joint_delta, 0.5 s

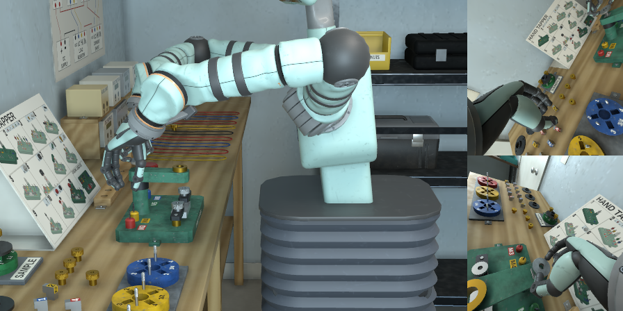R joints 94 41 -77 101 99 -62 66, 460 53 151, -26 14 -95, 76 64 -11, 17, tips 14 18 91, 14 59 92, 5 38 55. L joints 60 124 -62 114 137 -48 -6, 403 454 218, 0 0 -100, -94 34 0, 19, tips 13 -24 105, 20 -55 105, 5 -55 105. Torso joints 254. Base. Camera 127 1760 617, 6 -96 -26, -100 -6 -1

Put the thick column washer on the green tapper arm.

R492501498505488506503497t500501499i501497499m500499502 L500500500499500500500501t500501500i500500500m500500500 B500500500
